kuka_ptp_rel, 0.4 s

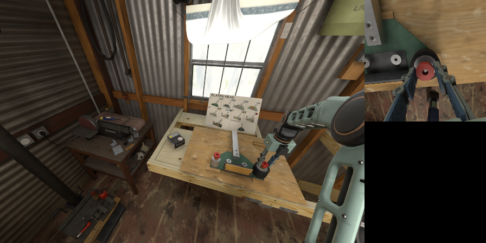R joints 0 35 2 91 0 53 158, 572 15 127, 2 1 -100, 41 -91 0, 38. Torso joints 412. Base. Camera -6 181 688, 69 43 -58, 53 -85 0

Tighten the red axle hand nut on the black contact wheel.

PTP_REL {A1 -7.73, A2 0.31, A3 -10.95, A4 0.14, A5 8.44, A6 0.45, A7 13.30}
GRIP(26.0)
